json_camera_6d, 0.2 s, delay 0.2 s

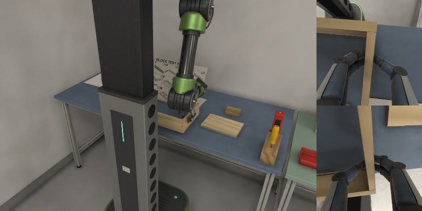R 172 80 1505, 6 88 47, 86 19 -47, 8, tips 0 -12 144, 12 13 146, -12 13 146. L -278 -50 1735, -6 96 26, -86 -18 47, 8, tips 0 13 144, 12 -12 146, -12 -11 146. Base. Camera 905, -1 -86 -50
{"right": {"position": [0.172, 0.080, 1.505], "rotation": [0.502, -0.433, 0.748, 0.862, 0.187, -0.471], "gripper": 0.008, "thumb": [0.000, -0.012, 0.144], "index": [0.012, 0.013, 0.146], "middle": [-0.012, 0.013, 0.146]}, "left": {"position": [-0.278, -0.050, 1.735], "rotation": [-0.503, 0.194, -0.842, -0.862, -0.184, 0.472], "gripper": 0.008, "thumb": [0.000, 0.013, 0.144], "index": [0.012, -0.012, 0.146], "middle": [-0.012, -0.011, 0.146]}, "base": [0.000, 0.000, 0.000]}

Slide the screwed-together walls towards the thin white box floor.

{"right": {"position": [0.173, 0.080, 1.504], "rotation": [0.501, -0.433, 0.749, 0.863, 0.190, -0.467], "gripper": 0.000, "thumb": [0.000, 0.024, 0.120], "index": [0.012, -0.021, 0.126], "middle": [-0.012, -0.018, 0.129]}, "left": {"position": [-0.276, -0.051, 1.733], "rotation": [-0.502, 0.194, -0.843, -0.862, -0.188, 0.470], "gripper": 0.000, "thumb": [0.000, -0.022, 0.121], "index": [0.012, 0.019, 0.128], "middle": [-0.012, 0.020, 0.127]}, "base": [0.000, 0.012, 0.000]}
